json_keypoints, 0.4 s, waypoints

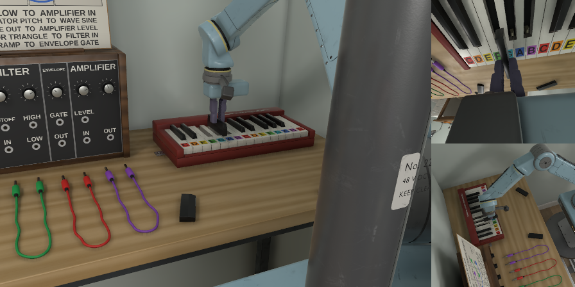R 646 -57 98, 0 1 -100, 2 -100 -1, 9. Camera -220 361 415, 84 -41 -37, -42 -91 4
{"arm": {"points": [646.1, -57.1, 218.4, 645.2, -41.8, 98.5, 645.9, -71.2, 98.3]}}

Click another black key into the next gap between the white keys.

{"arm": {"points": [698.2, -47.1, 211.5, 698.4, -36.0, 91.6, 698.7, -56.0, 91.4]}}
